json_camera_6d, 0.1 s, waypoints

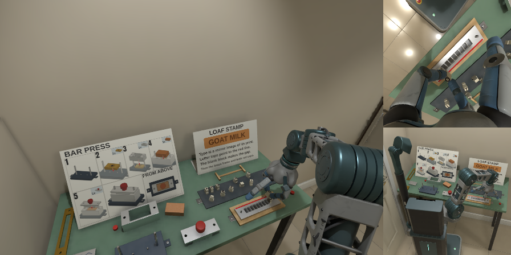R 318 258 745, -15 81 57, -37 -58 73, 12, tips 0 -15 157, 113 0 147, 0 16 157, -112 0 148. Base. Camera 1474, 0 -85 -53
{"arm": {"position": [0.318, 0.258, 0.745], "rotation": [-0.916, 0.100, -0.387, -0.371, -0.577, 0.728], "gripper": 0.012, "thumb": [0.000, -0.015, 0.157], "index": [0.113, 0.000, 0.147], "middle": [0.000, 0.016, 0.157], "ring": [-0.112, 0.000, 0.148]}, "base": [0.000, 0.000, 0.000]}

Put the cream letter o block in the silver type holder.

{"arm": {"position": [0.318, 0.268, 0.744], "rotation": [-0.915, 0.091, -0.393, -0.371, -0.575, 0.729], "gripper": 0.000, "thumb": [0.000, -0.013, 0.156], "index": [0.112, 0.000, 0.148], "middle": [0.000, 0.012, 0.155], "ring": [-0.112, 0.000, 0.148]}, "base": [0.000, 0.000, -0.001]}
